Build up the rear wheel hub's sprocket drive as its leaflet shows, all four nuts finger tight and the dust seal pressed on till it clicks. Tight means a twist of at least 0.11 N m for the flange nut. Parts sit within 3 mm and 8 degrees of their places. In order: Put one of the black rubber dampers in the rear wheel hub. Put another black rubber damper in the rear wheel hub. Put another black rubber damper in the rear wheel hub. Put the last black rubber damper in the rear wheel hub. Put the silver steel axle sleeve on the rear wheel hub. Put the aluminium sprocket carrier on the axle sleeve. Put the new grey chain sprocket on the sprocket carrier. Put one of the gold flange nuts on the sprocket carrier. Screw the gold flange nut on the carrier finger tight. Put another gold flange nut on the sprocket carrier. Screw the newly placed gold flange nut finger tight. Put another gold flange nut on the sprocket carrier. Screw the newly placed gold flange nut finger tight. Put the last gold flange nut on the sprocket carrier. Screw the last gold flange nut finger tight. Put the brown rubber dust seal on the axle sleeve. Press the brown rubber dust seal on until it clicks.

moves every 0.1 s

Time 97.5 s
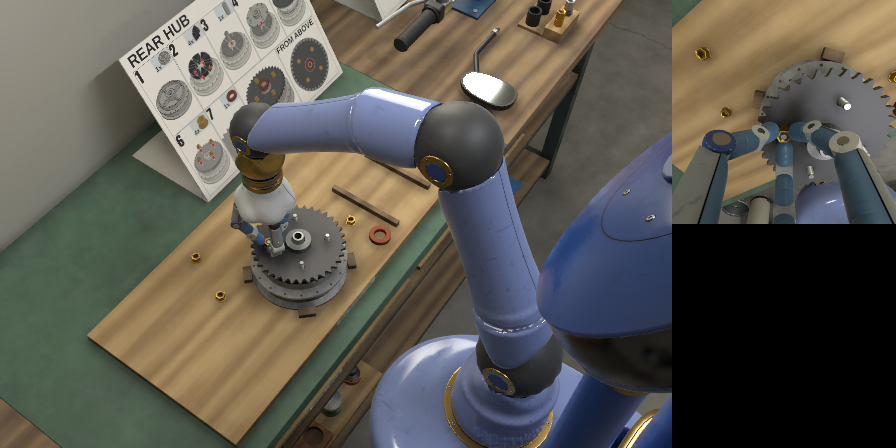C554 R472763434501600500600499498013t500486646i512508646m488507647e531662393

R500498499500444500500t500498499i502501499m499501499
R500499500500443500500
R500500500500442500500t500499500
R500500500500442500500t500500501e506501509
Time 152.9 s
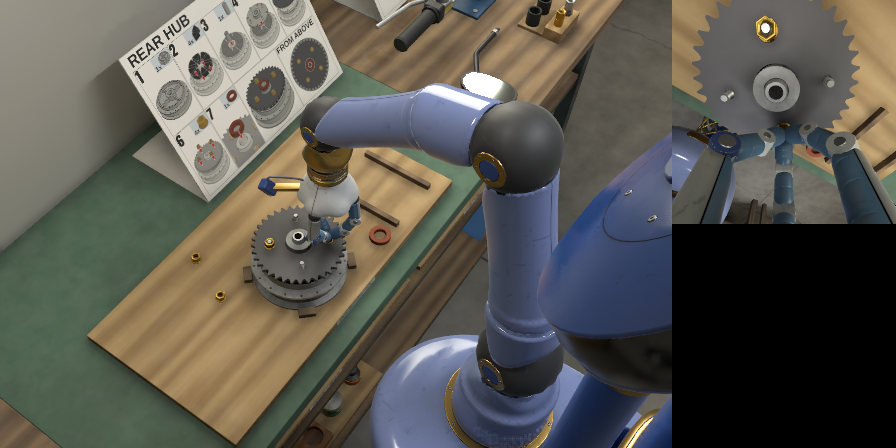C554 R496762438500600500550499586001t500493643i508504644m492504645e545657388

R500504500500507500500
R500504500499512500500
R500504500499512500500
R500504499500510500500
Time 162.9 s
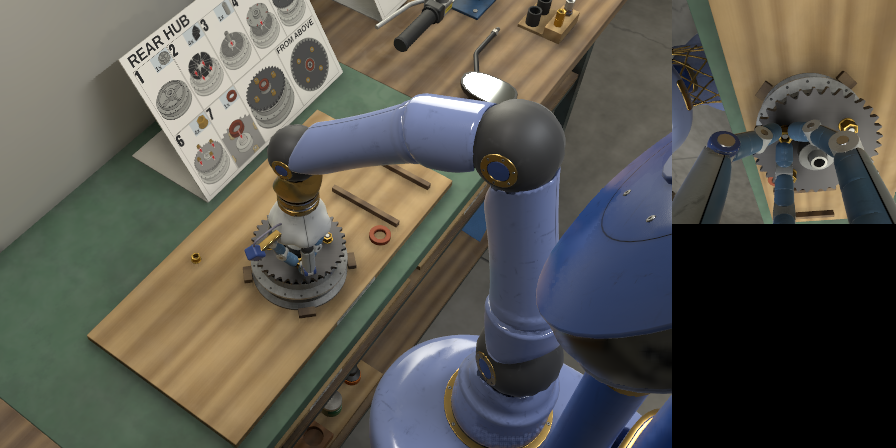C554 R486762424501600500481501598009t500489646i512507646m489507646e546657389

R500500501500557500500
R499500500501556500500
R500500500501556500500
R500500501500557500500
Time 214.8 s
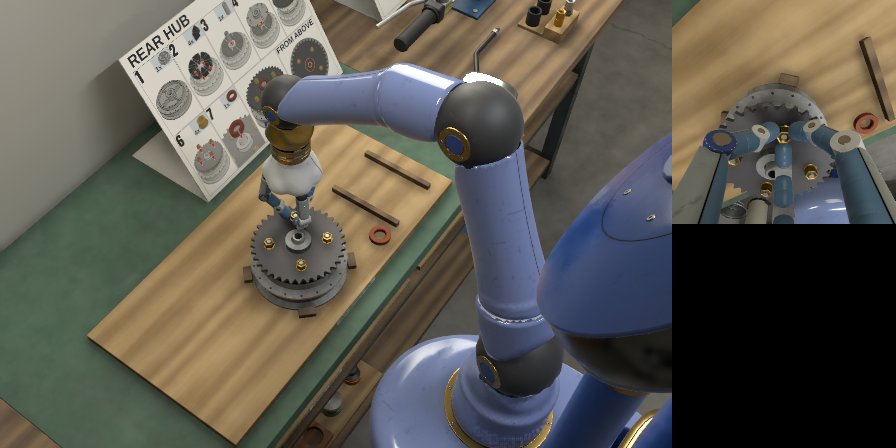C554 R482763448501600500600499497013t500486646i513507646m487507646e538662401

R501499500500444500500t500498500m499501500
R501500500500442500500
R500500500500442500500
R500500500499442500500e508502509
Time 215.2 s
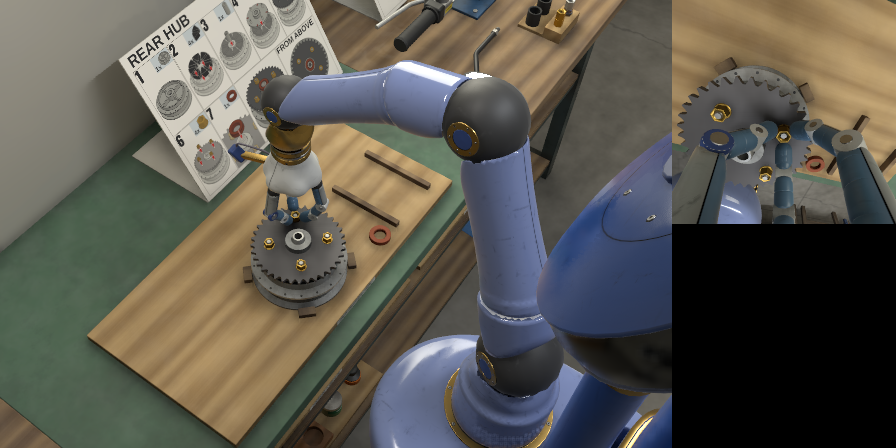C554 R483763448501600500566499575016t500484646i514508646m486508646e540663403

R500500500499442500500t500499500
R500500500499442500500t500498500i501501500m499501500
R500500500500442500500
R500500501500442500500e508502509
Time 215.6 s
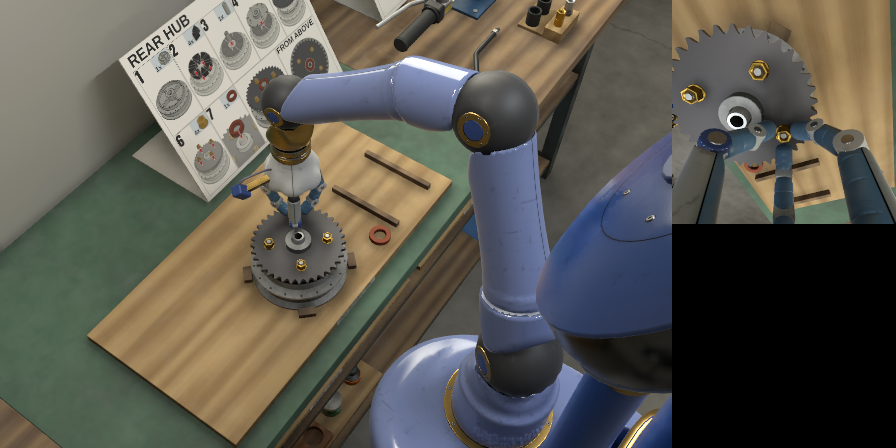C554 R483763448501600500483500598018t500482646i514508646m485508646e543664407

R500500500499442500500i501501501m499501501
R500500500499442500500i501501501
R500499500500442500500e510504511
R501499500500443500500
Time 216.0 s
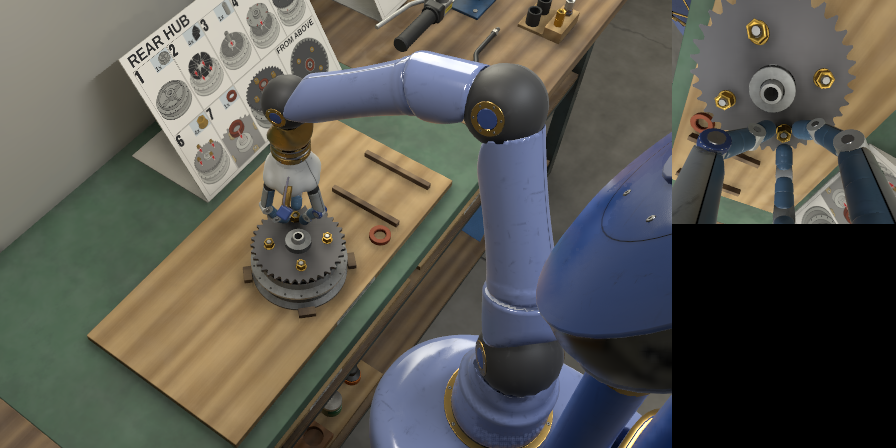C554 R483762448501600500413501549020t500482646i515509647m484509647e546665412

R501500500499442500500
R500500500499442500500
R499500500500442500500e511509516
R500500500500442500500
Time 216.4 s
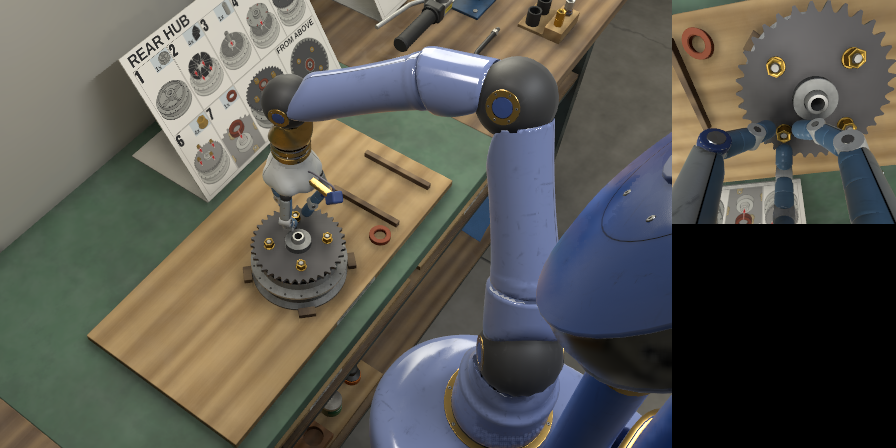C554 R483763448501600500408501462020t500482646i515509647m484509647e551668418

R500500500500442500500
R500500500500443500500
R500500500500443500500e511514519
R500500500500442500500
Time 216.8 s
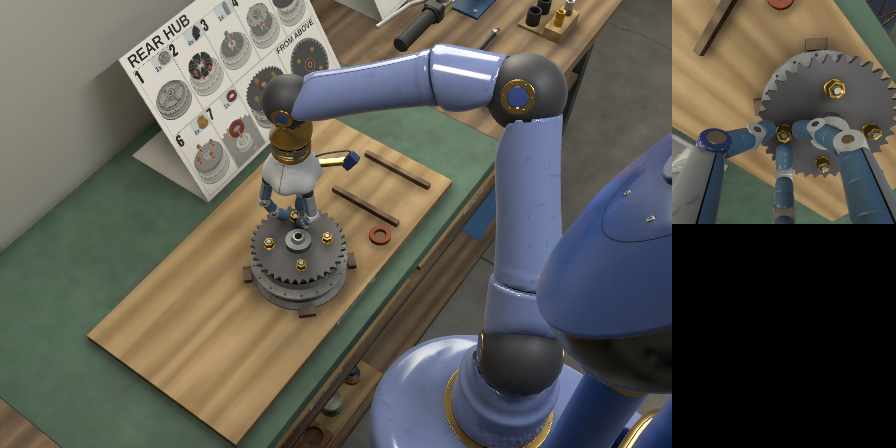C554 R483763448501600500471500404020t500482646i515509647m484509647e556673425

R500500500500442500500
R500500500500442500500
R500501500500442500500
R500502500500442500500e508522521
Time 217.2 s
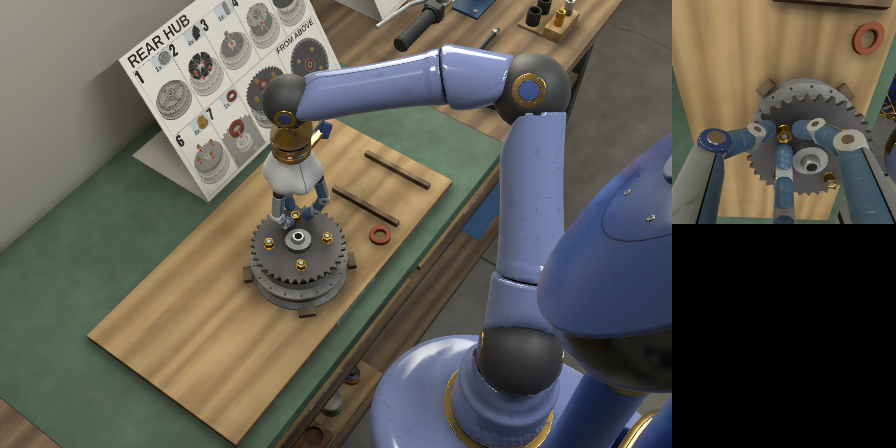C554 R483763448501600500557499418020t500482646i515509647m484509647e560680433

R500502499500442500500
R500502500500446500500
R500501500500467500500
R500500500500489500500m499501500
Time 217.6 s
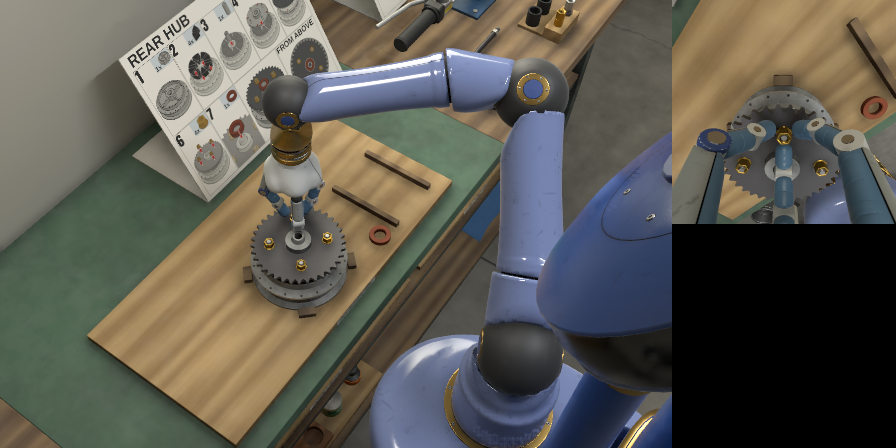C554 R482763448501600500594499467019t500482646i515509647m485509647e562688440

hold
hold
R500500500500502500500t500504500i496497500m504498500
R500500499500507500500
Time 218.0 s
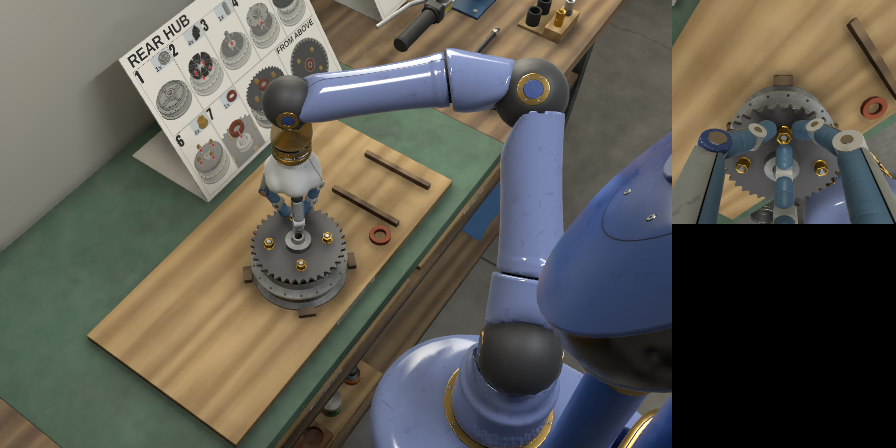C554 R482763448501600500594499466019t500483646i515509647m485509646e562688440

R500500499500527500500t500504500i496497500
R500500500500548499500t500504500i495497500m504497500e495485488
R500500500500556500500t500501500i497499499m502498499
R500500500500557500500t500504498i492497496m506495497
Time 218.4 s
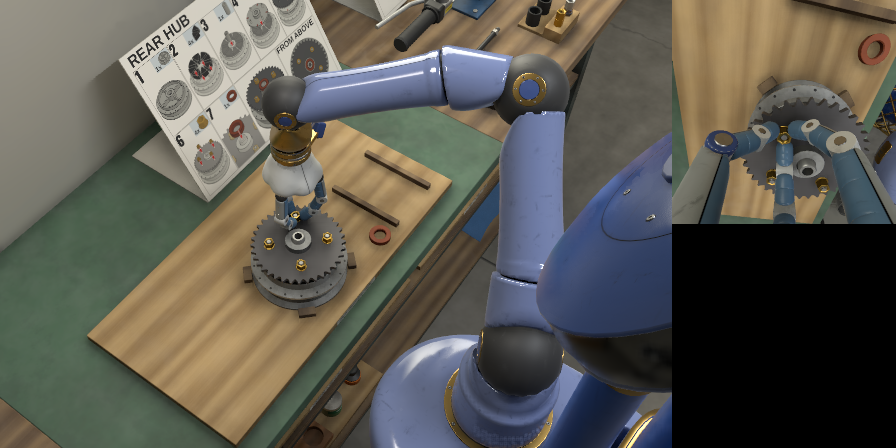C554 R483763447501600500548499412012t500486647i512506647m488507647e560682435

R500500500500558500500t500508495i488494492m511493493
R500500500500558500500t500510495i487494492m512493492
R500499500500558500500t500509496e491484483
R500499500500559500500t500508496m511493493
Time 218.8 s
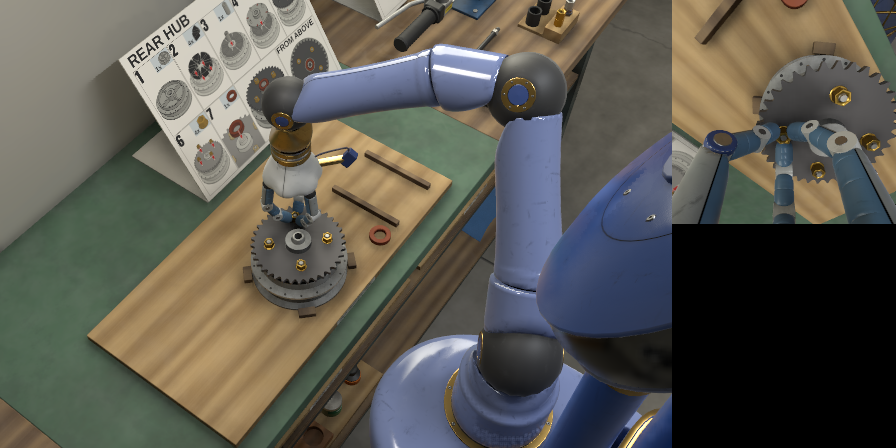C554 R483764447501600499462500408009t500487646i511506646m489506646e556674427

R500499500500558500500
R500499500500558500500
R500499500500558500500e490491484
R500499500500558499500
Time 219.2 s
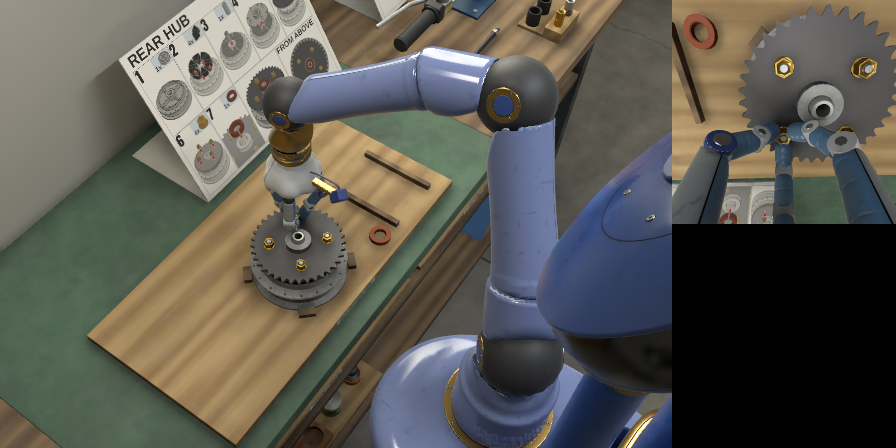C554 R483764447501600499404500472009t500487646i511506646m489506646e551669419

R500499500500558499500
R500499500501558500500
R501499500501558500500e492494488
R501499500500558500500
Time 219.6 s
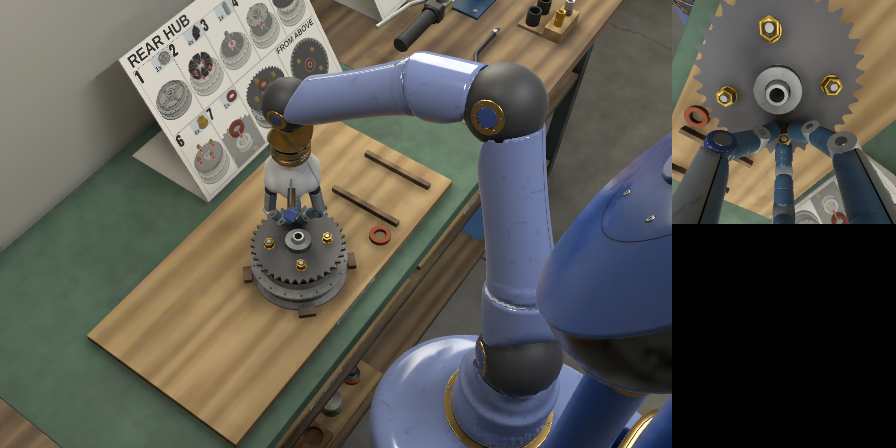C554 R483764448501600500418501557009t500487646i511506646m489506646e547666412

R500499500500558500500i489493494
R500499500501559500500
R500499500501558500500
R500499500500558500500
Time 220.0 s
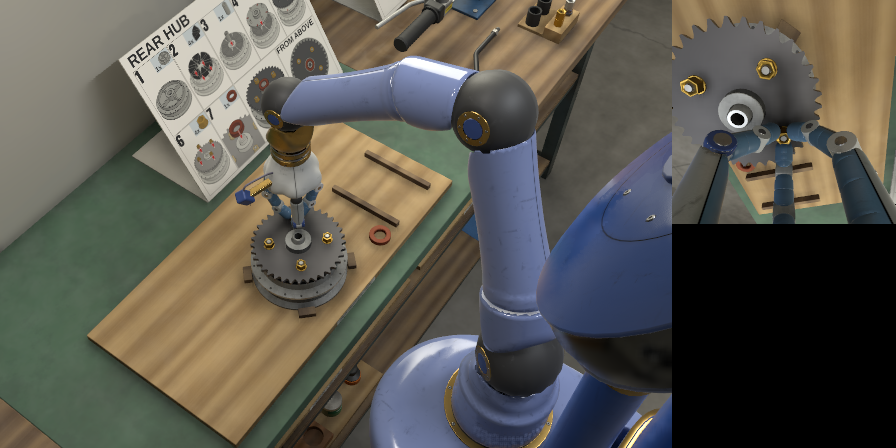C554 R483764448501600500483500599010t500487646i511506646m489506646e542664407

R500499500500558500500e495498494
R500499499500558500500
R500499499501558500500
R500499499501558500500
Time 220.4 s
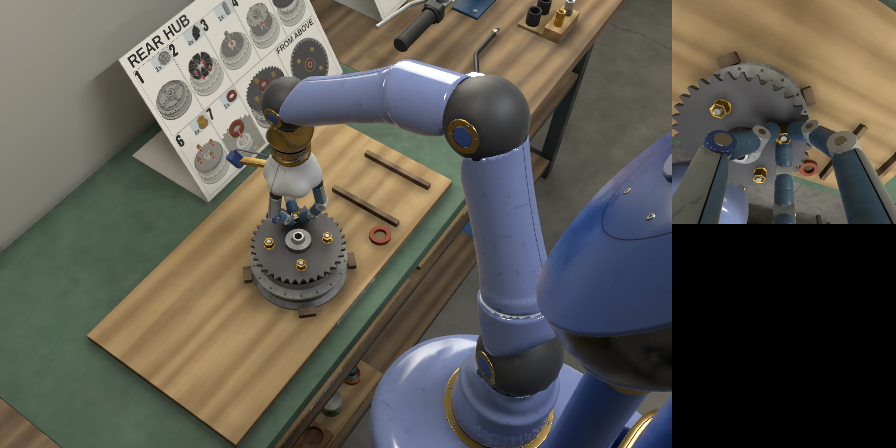C554 R483764448501600500574500567010t500487646i511506646m489506646e540663404

R500499499500558500500
R500499500500558500500
R500499500500558500500e496500496
R500499500500554500500
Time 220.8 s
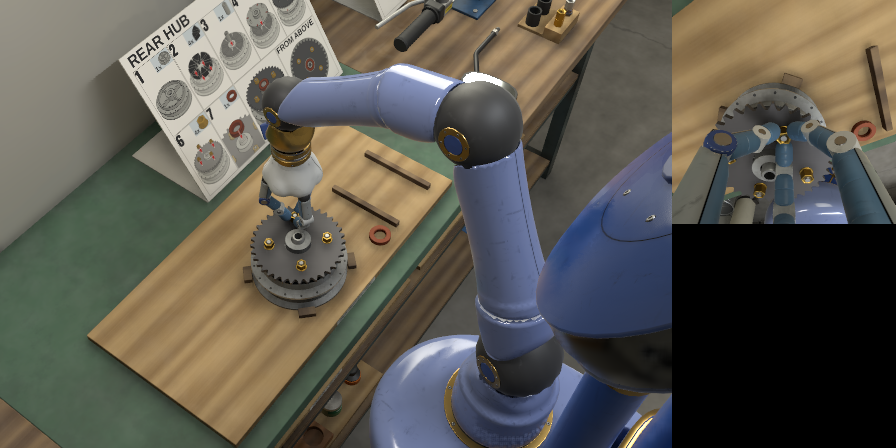C554 R482764448500600499599500485010t500487646i511506646m489506646e537663402

R500499500501533499500
R500499499501511499500
R500499500500502500500
hold
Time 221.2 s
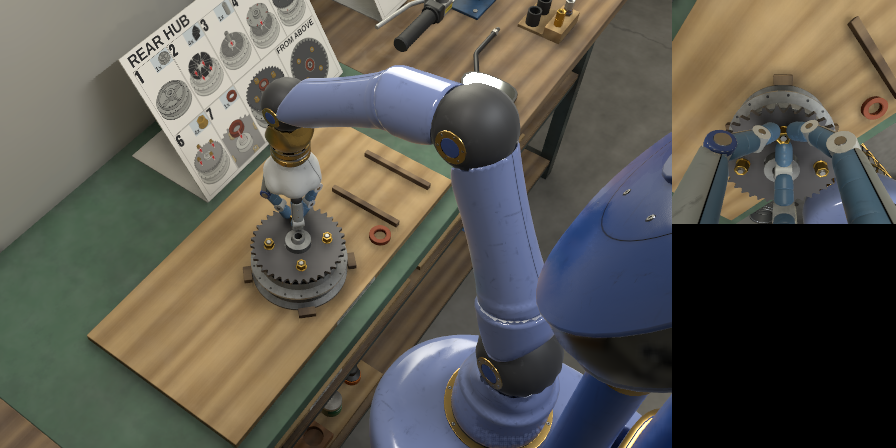C554 R483764448501600500594499466009t500487646i511506646m489506646e536662401

Rt500506497i491496495m509496496
R500499500500498500500t500502499i497498499m503498499
R500498500500493500500t500499500i501500500m499500500
R501497500500473500500t500499500i501500500m499500500
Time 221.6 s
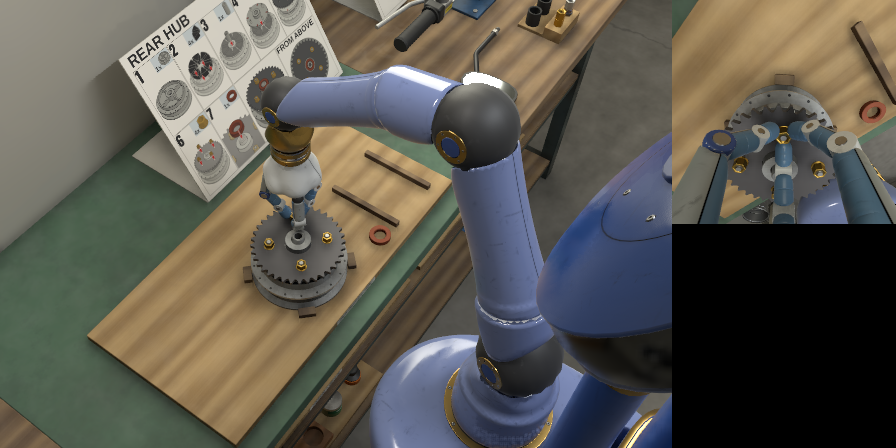C554 R482763448501600500597499476012t500486646i512507647m488507647e537662401

R500497500500452500500t500498500i502501500m499501500
R500499500500443500500t500498500i502501500m498502500
R500500500499442500500t500498499i502501499m498502499e507501508
R501500500499442500500t500499500
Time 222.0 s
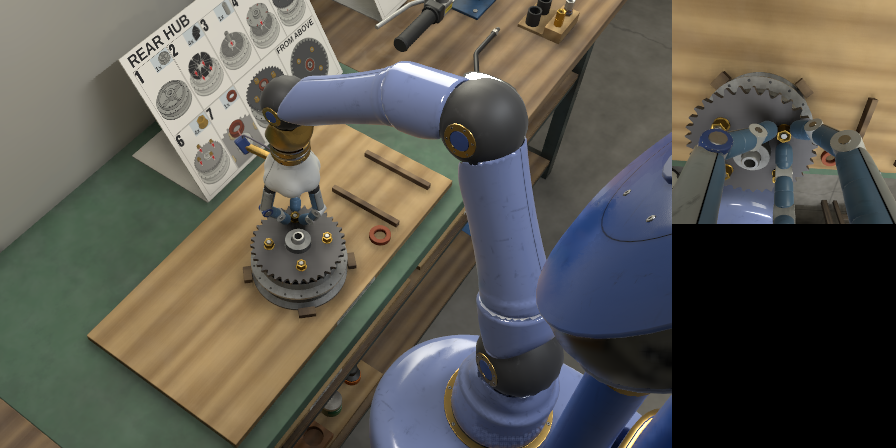C554 R482763448501600500582499558017t500483646i514508646m486508646e539663403

R501500500499442500500
R500500500500442500500i502501500m499500500
R500500500500442500500t500499501m499500501e508502509
R500500500499442500500
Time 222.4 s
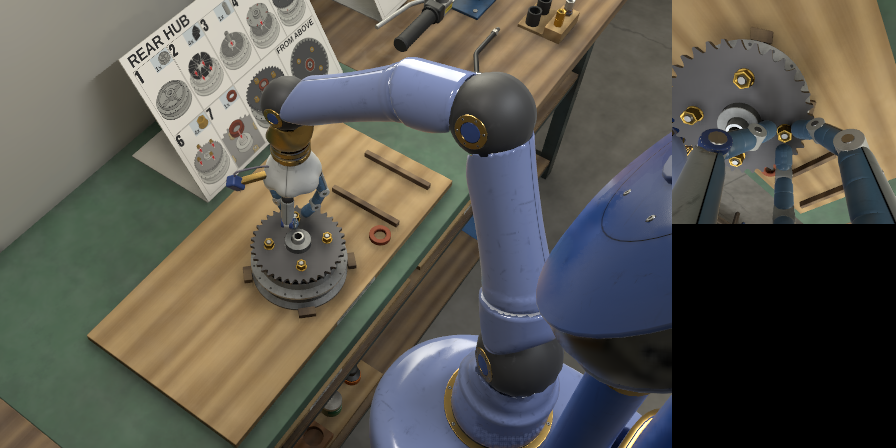C554 R483763447501600500506500600019t500482647i516508646m485509646e542663406

R500500500499442500500
R500500500500442500500
R500500500500441500500
R500500500499442500500e510505513
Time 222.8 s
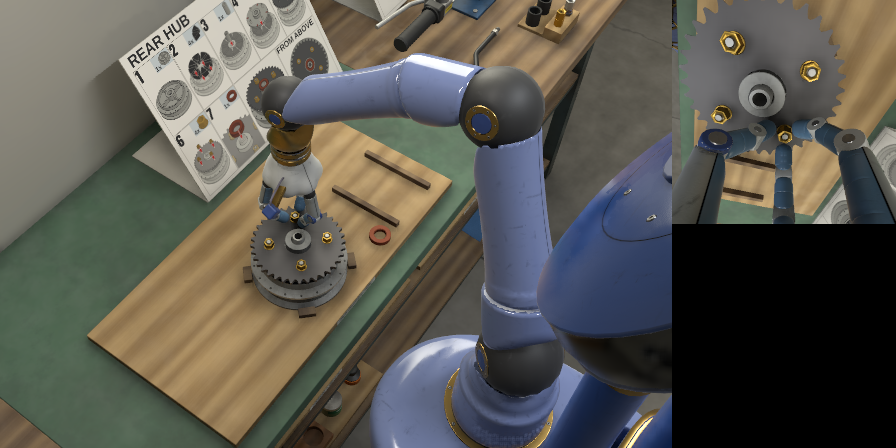C554 R483763447501600500426501567020t500482647i516509646m484509647e545664409

R500499500499442500500
R500499501500442500500
R500500500500442500500
R500501500499442500500e511509516
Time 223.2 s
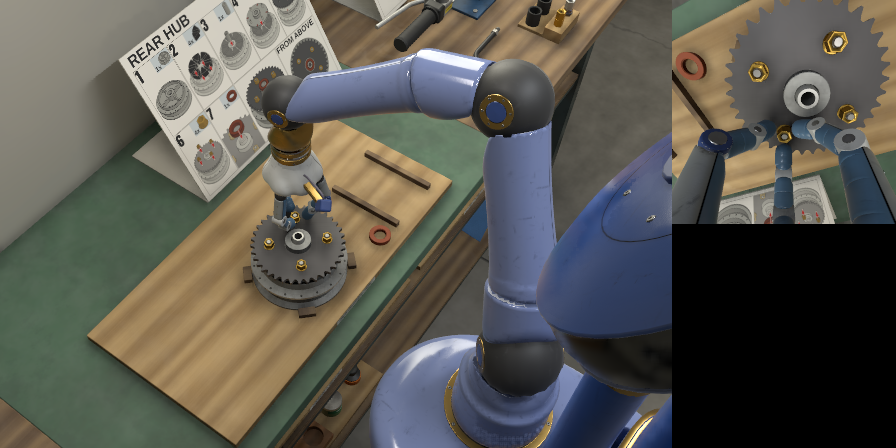C554 R483763447501600500401501484020t500482647i516509646m484509647e549667415

R500500500499442500500
R500500500500442500500
R500500499500442500500e511511518
R500500500500442500500
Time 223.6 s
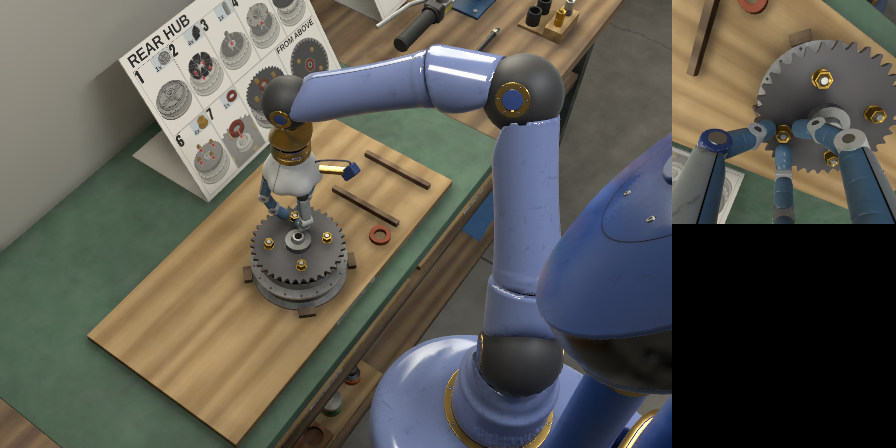C554 R483763447501600499450500413020t500482647i516509646m484509647e554671423

R500500500500442500500
R500500500500442500500e511517520
R500500500500442500500
R500501500500442500500
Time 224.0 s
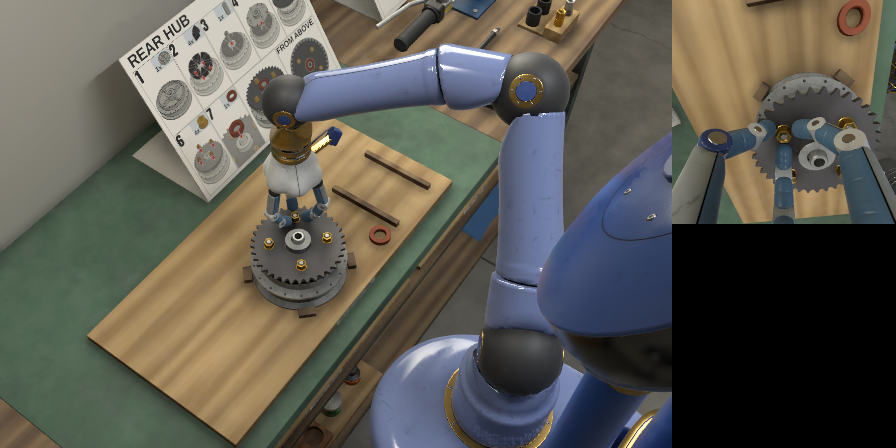C554 R483763448501600500537499407020t500482647i516509646m484509647e559678431

R500501500500442500500
R500502500500442500500
R500502500500446500500e506522518
R500501500500467500500m500501500
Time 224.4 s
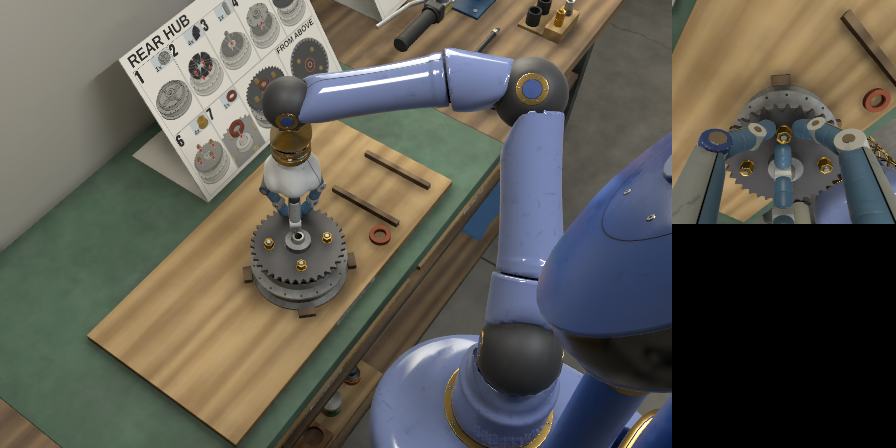C554 R482764448501600500593499463019t500482647i516509646m485507646e562687439

R500501500500489500500
hold
Rm498502501
Rt500504500i498500501m500500501
R500500499500502500500t500506500i496498501m503498501
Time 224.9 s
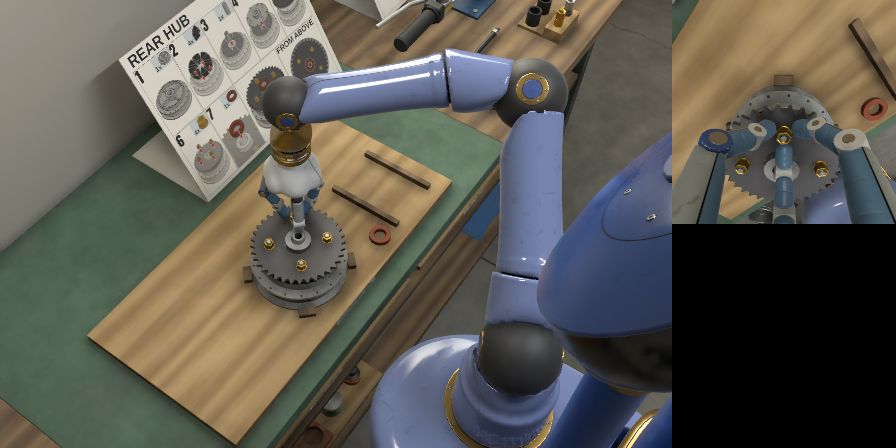C554 R482764448501600500594499467018t500483647i516509646m486508646e562688440

R500500499500507500500t500506500i496498500
R500500500500527500500t500506499i495497499m504498500
R500500500500547500500t500500499i495497499m500500499
R500500500500556500500t500505498i495498498m504497498
